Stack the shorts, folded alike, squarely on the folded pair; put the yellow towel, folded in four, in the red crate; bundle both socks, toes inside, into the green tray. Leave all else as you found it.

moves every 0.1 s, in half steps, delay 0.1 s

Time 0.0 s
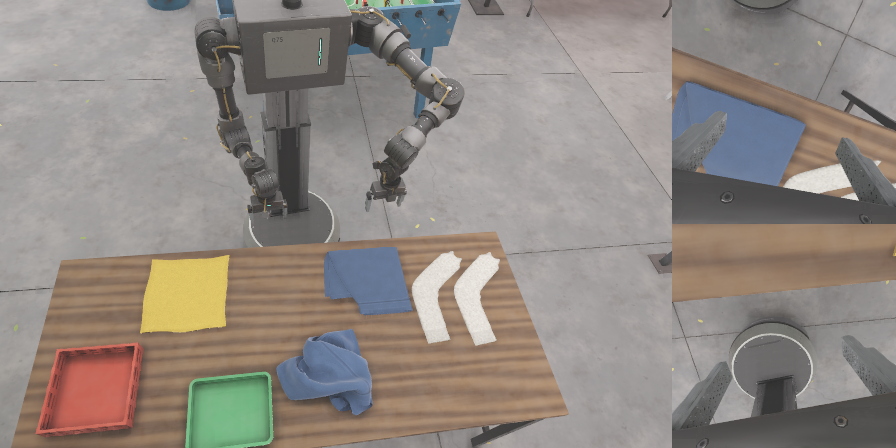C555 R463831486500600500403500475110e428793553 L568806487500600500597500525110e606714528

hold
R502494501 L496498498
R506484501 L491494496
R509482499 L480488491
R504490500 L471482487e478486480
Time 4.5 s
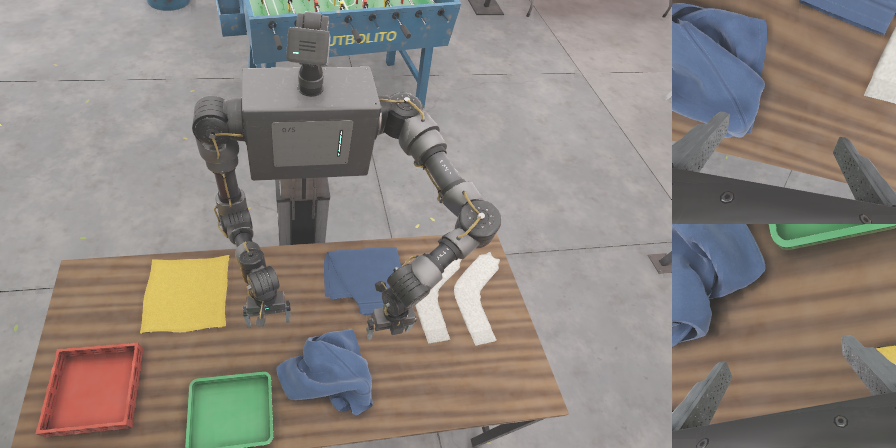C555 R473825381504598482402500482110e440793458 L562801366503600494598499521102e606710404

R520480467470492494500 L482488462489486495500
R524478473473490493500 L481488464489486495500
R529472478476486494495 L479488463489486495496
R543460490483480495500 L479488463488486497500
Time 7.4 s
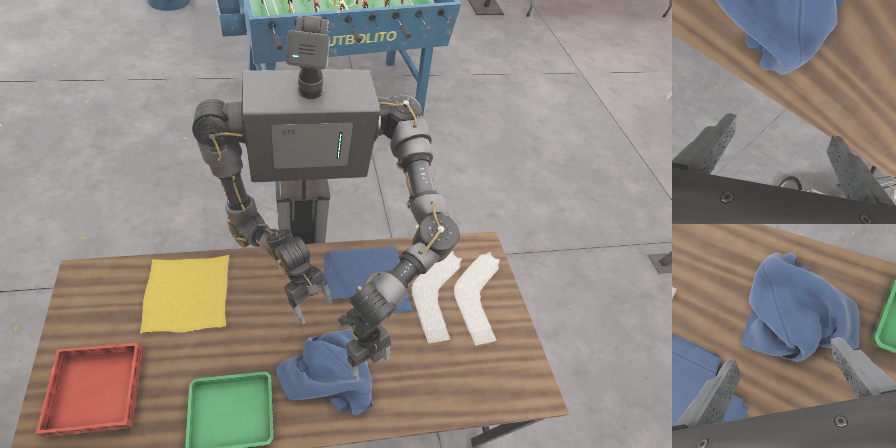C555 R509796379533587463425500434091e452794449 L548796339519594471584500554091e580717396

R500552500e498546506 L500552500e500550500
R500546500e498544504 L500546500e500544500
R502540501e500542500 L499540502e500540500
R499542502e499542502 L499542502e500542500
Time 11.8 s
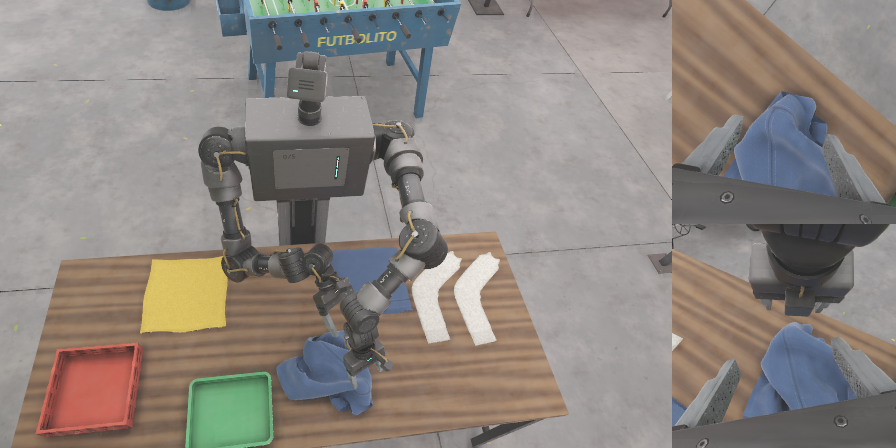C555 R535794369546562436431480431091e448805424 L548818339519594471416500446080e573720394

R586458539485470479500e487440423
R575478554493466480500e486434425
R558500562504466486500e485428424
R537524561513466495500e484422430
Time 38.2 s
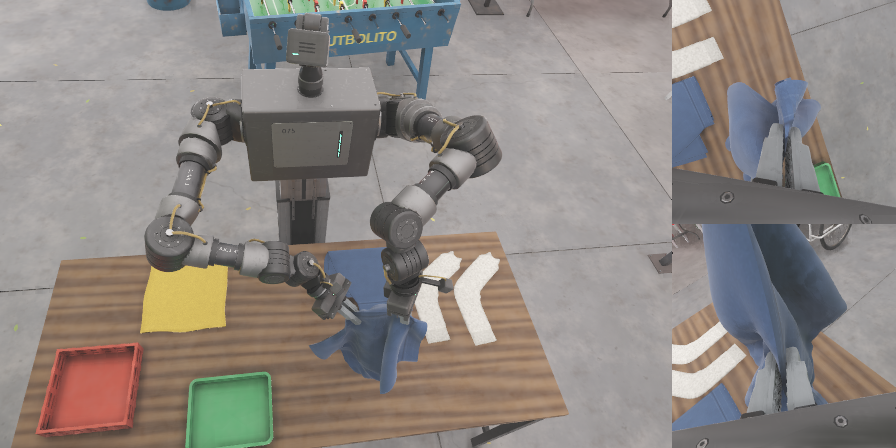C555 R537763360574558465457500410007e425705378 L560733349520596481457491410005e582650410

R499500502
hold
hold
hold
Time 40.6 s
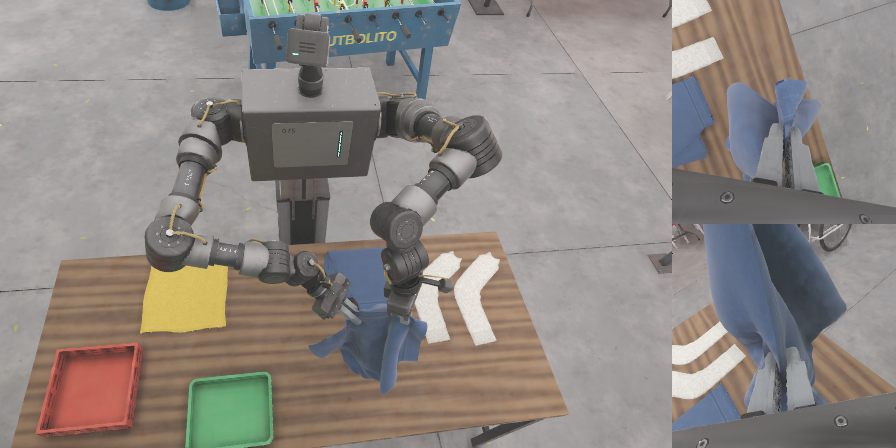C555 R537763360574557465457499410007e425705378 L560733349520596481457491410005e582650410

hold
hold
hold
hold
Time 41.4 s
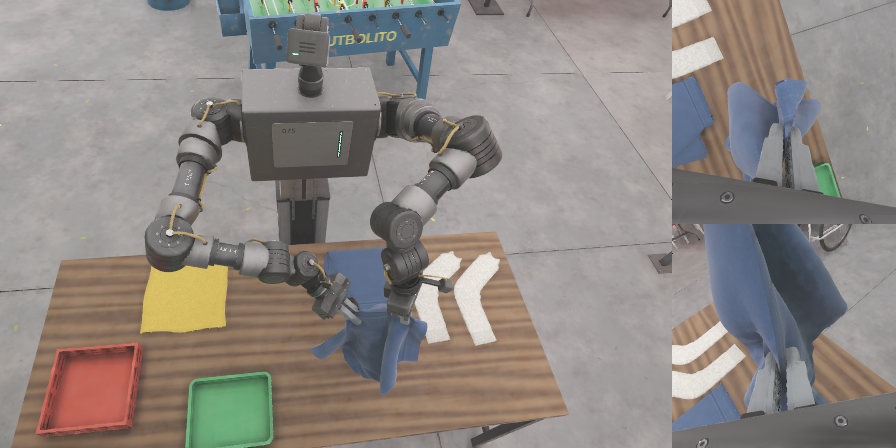C555 R537763360574557465457499410007e425705378 L560733349520596481457491410005e582650410

hold
hold
R497498501500500500533
R497498503500500500540
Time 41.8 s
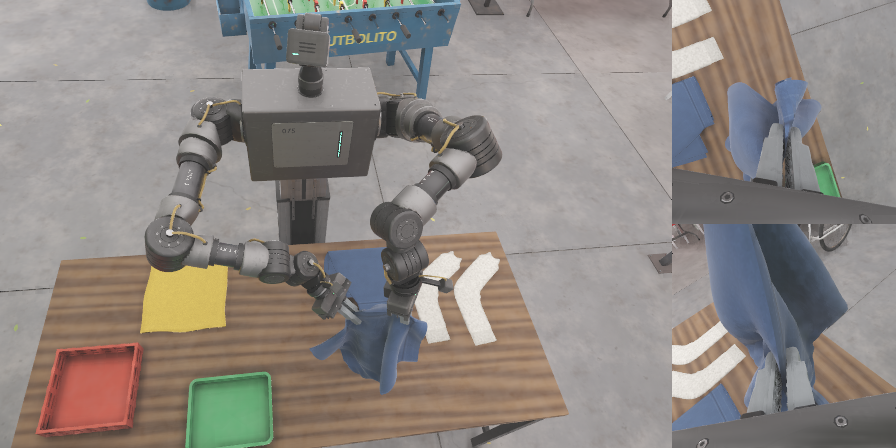C555 R537763360574557465457499410007e425705378 L560733349520596481457491410005e582650410

R494496504500500500540
R494494504500500500540
R494492504500500500540
R494494504500500500539
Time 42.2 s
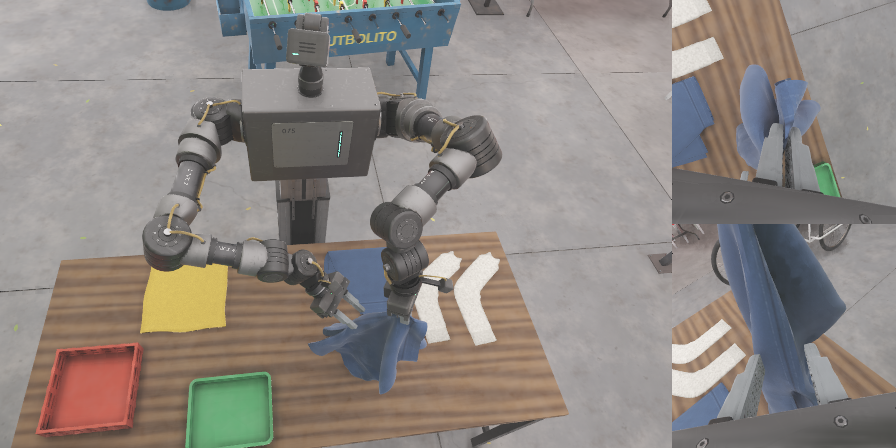C555 R536762361574557465457499410049e424704378 L560733349520596481457491410005e582650410

hold
R497498501
R499498502
hold
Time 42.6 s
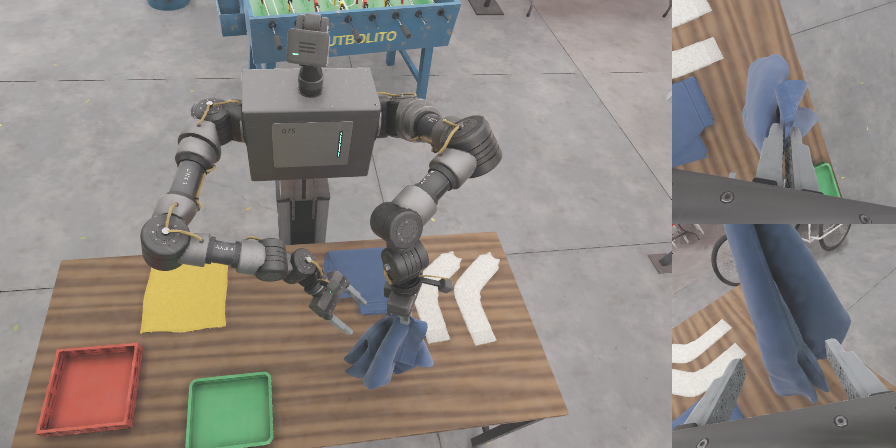C555 R535762361574557465457500410081e423704378 L560733349520596481457491410005e582650410

hold
hold
hold
hold
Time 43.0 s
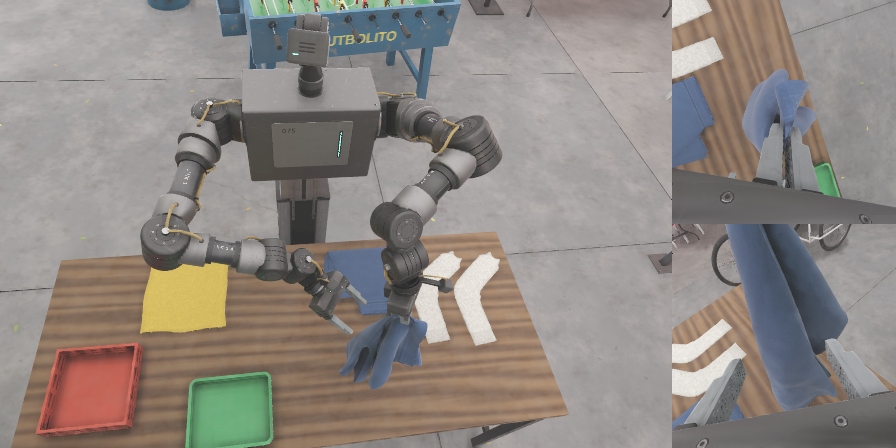C555 R535762361574557465457500410081e423704378 L560733349520596481457491410005e582650410

hold
hold
hold
hold
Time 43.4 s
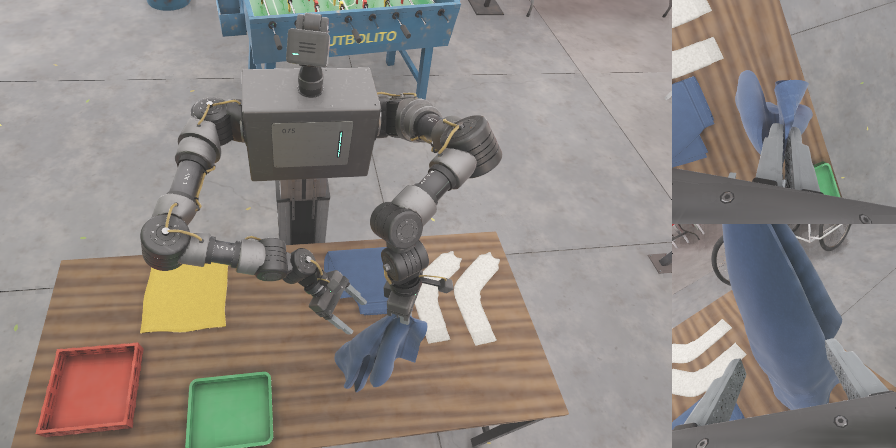C555 R535762361574557465457500410081e423704378 L560733349520596481457491410005e582650410

hold
hold
hold
hold
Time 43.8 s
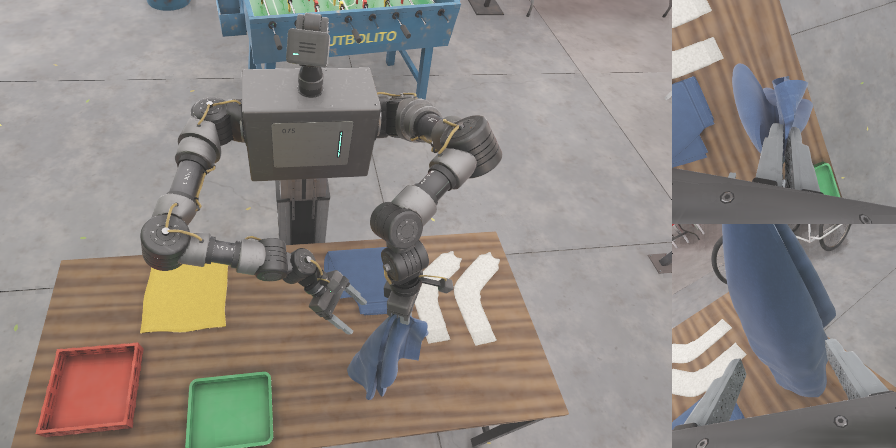C555 R535762361574557465457500410081e423704378 L560733349520596481457491410005e582650410

hold
hold
hold
hold
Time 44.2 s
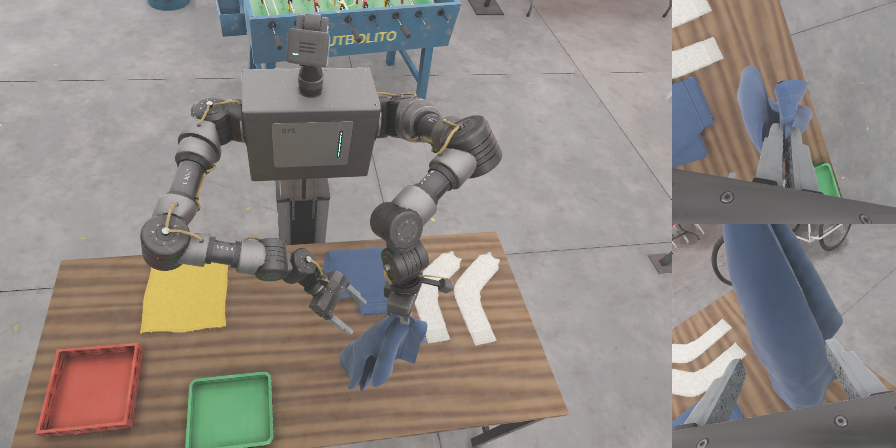C555 R535762361574557465457500410081e423704378 L560733349520596481457491410005e582650410

hold
hold
hold
hold
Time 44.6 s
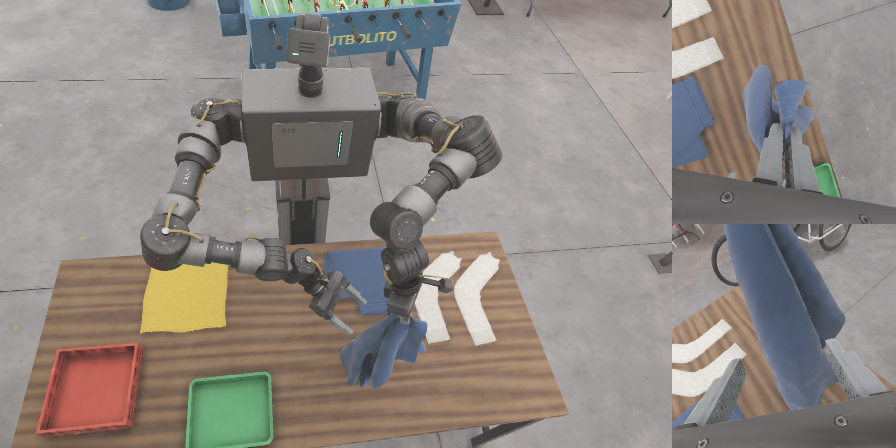C555 R535762361574557465457500410081e423704378 L560733349520596481457491410005e582650410

hold
hold
hold
hold
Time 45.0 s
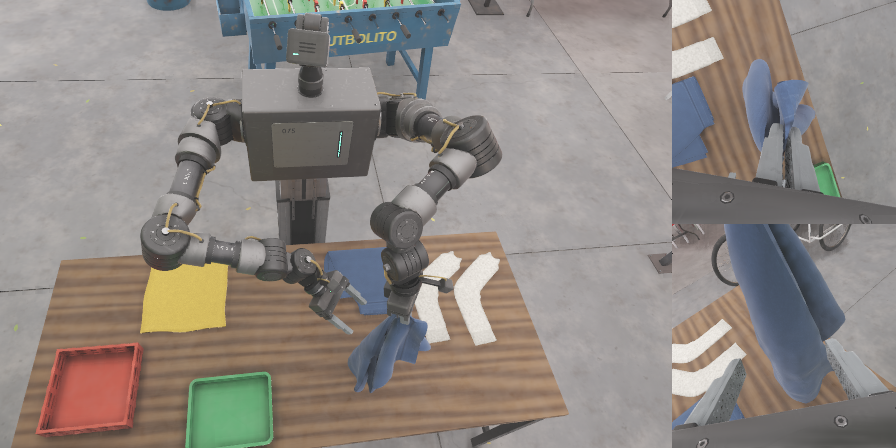C555 R535762361574557465457500410081e423704378 L560733349520596481457491410005e582650410

hold
hold
hold
hold
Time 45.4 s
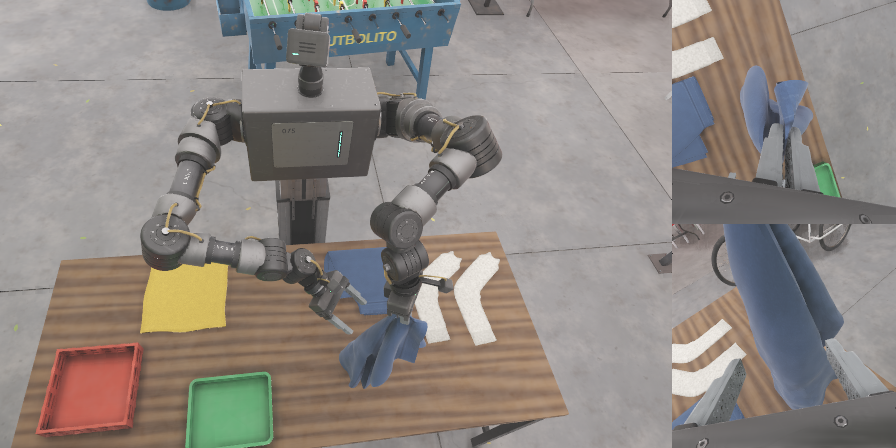C555 R535762361574557465457500410081e423704378 L560733349520596481457491410005e582650410

hold
hold
hold
hold
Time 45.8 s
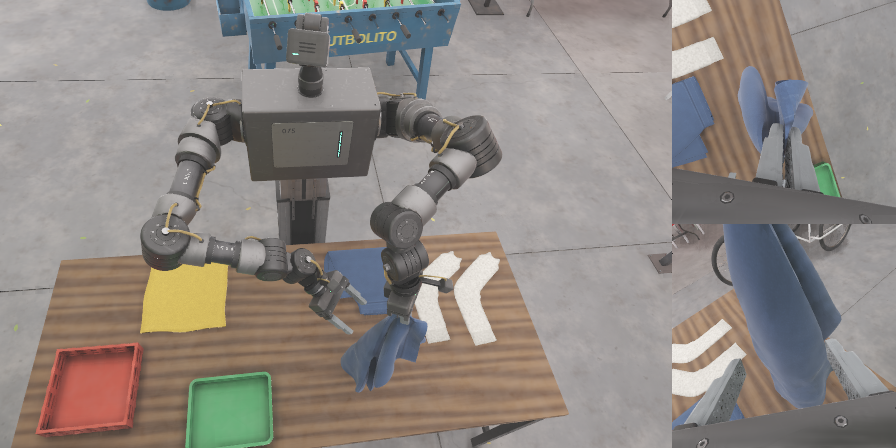C555 R535762361574557465457500410081e423704378 L560733349520596481457491410005e582650410

hold
hold
hold
hold
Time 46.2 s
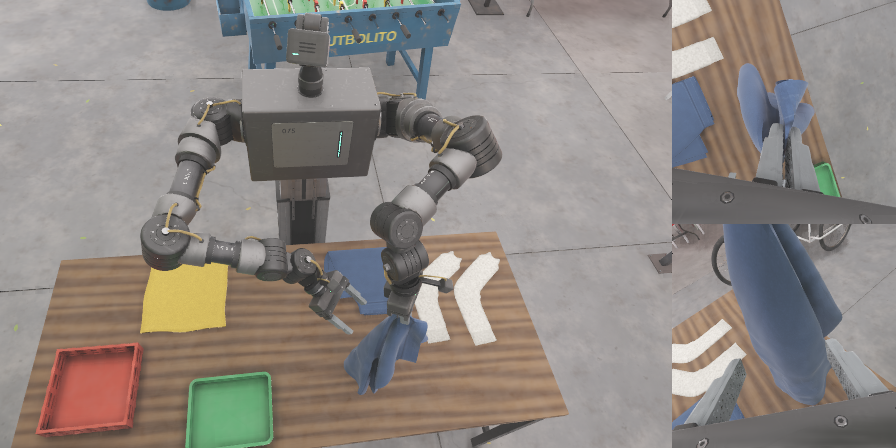C555 R535762361574557465457500410081e423704378 L560733349520596481457491410005e582650410

hold
hold
hold
hold
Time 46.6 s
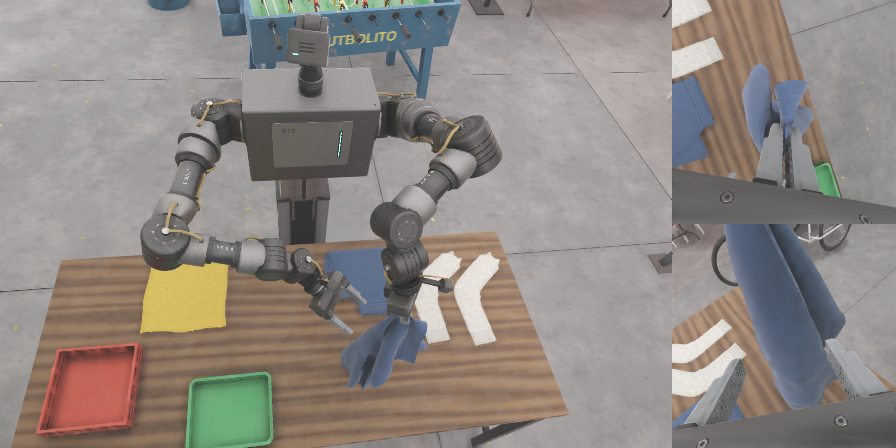C555 R535762361574557465457500410081e423704378 L560733349520596481457491410005e582650410

hold
hold
hold
hold
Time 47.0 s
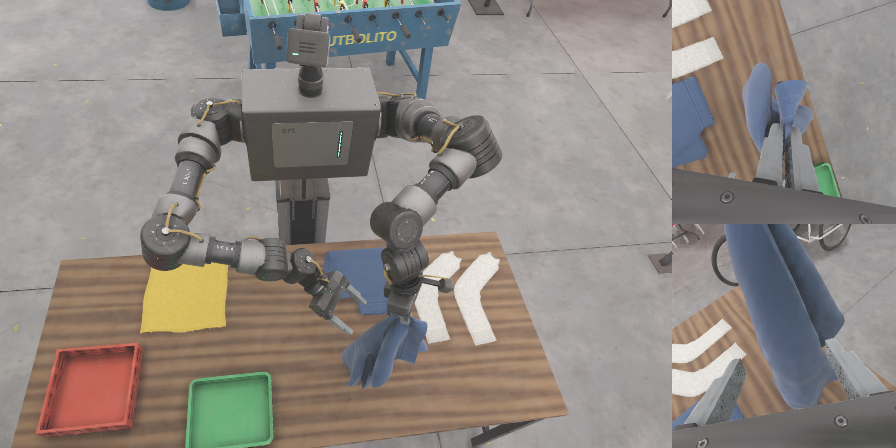C555 R535762361574557465457500410081e423704378 L560733349520596481457491410005e582650410

hold
hold
hold
hold
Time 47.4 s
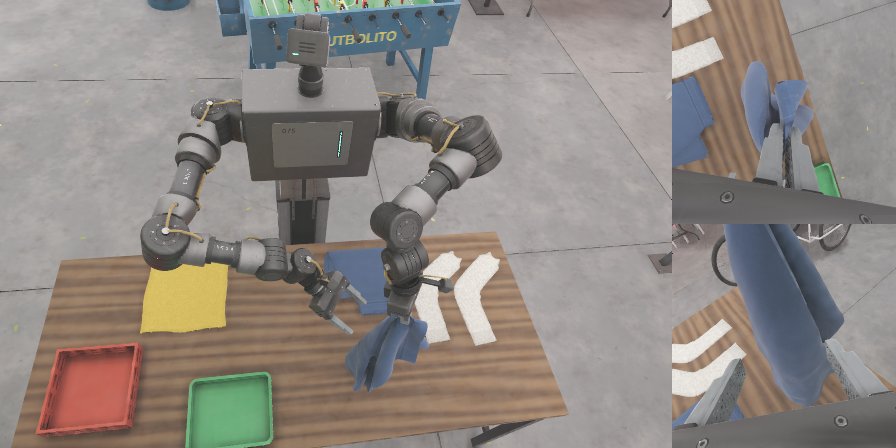C555 R535762361574557465457500410081e423704378 L560733349520596481457491410005e582650410

hold
hold
hold
hold
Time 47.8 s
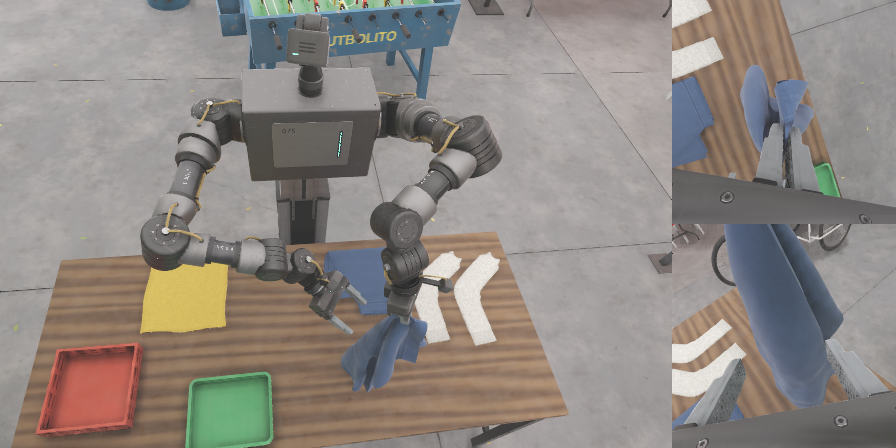C555 R535762361574557465457500410081e423704378 L560733349520596481457491410005e582650410

hold
hold
hold
hold
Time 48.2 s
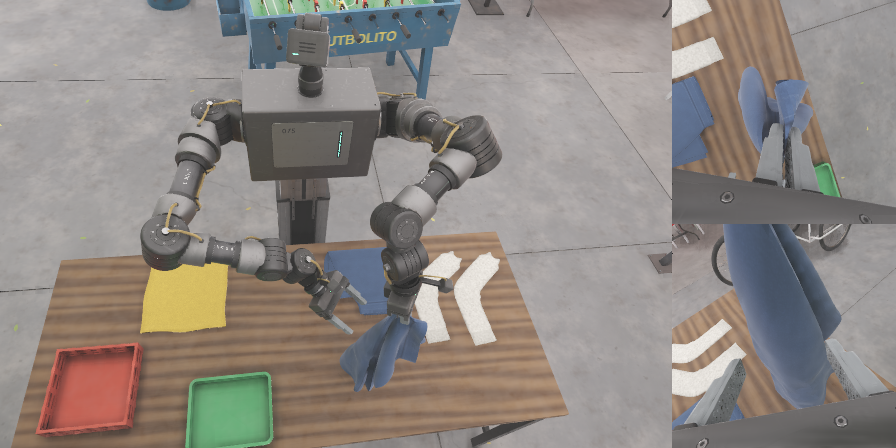C555 R535762361574557465457500410081e423704378 L560733349520596481457491410005e582650410

hold
hold
hold
hold
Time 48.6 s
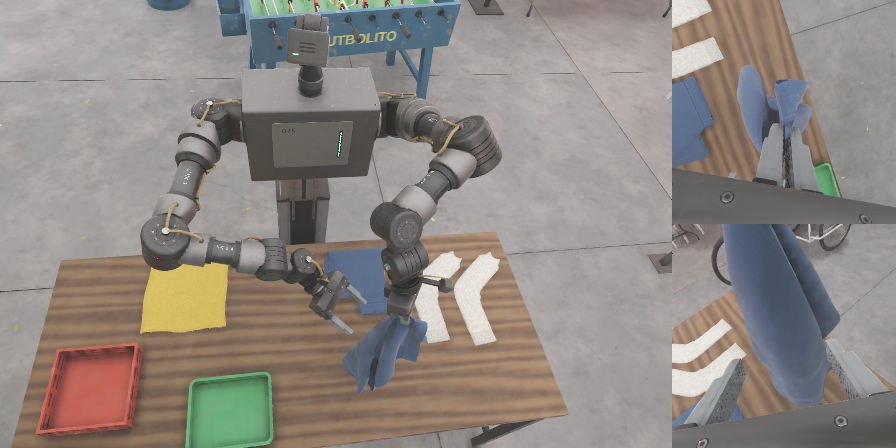C555 R535762361574557465457500410081e423704378 L560733349520596481457491410005e582650410

hold
hold
hold
hold
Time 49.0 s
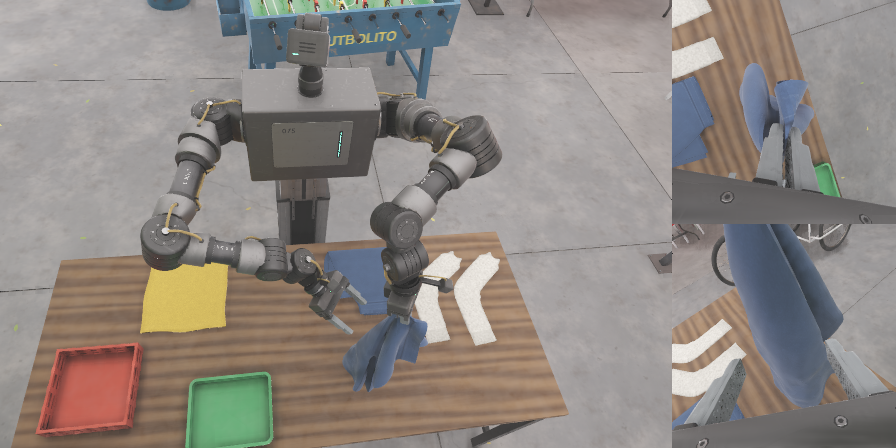C555 R535762361574557465457500410081e423704378 L560733349520596481457491410005e582650410

hold
hold
hold
hold
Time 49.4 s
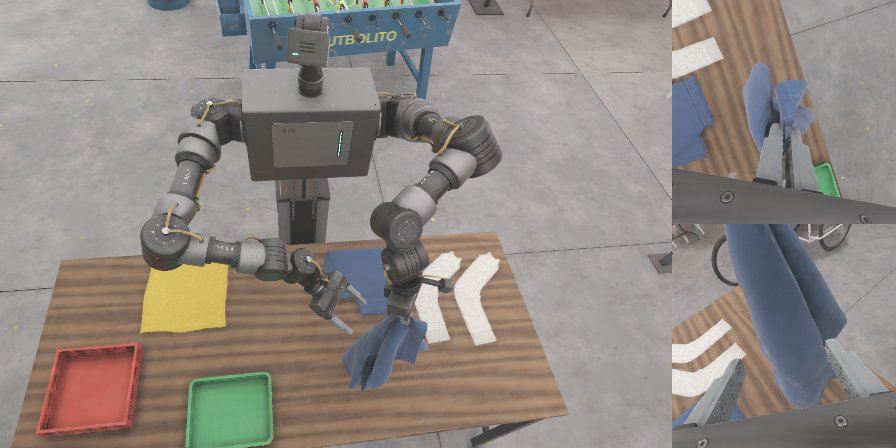C555 R535762361574557465457500410081e423704378 L560733349520596481457491410005e582650410

hold
hold
hold
hold
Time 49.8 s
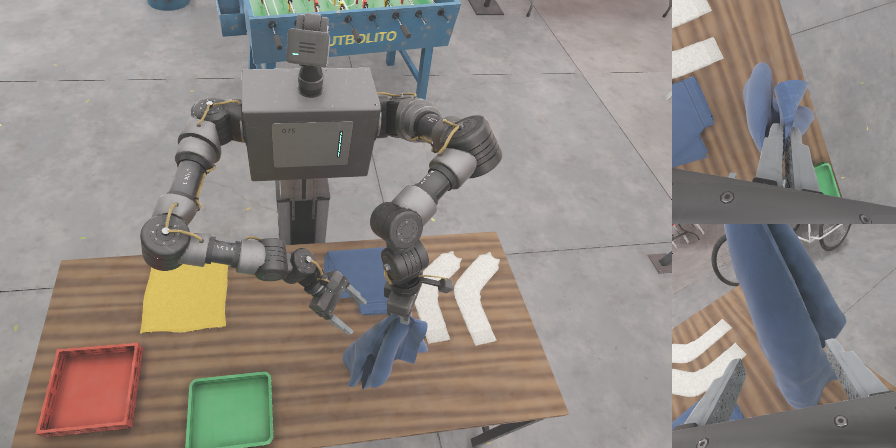C555 R535762361574557465457500410081e423704378 L560733349520596481457491410005e582650410

hold
hold
hold
hold
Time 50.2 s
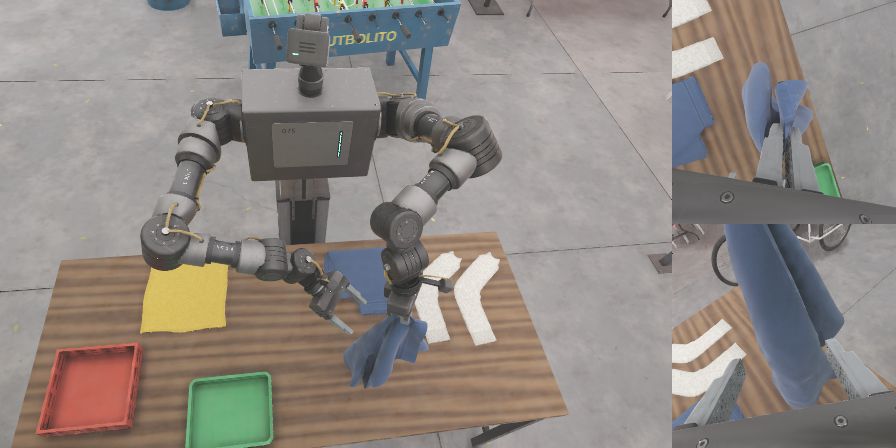C555 R535762361574557465457500410081e423704378 L560733349520596481457491410005e582650410

hold
hold
hold
hold
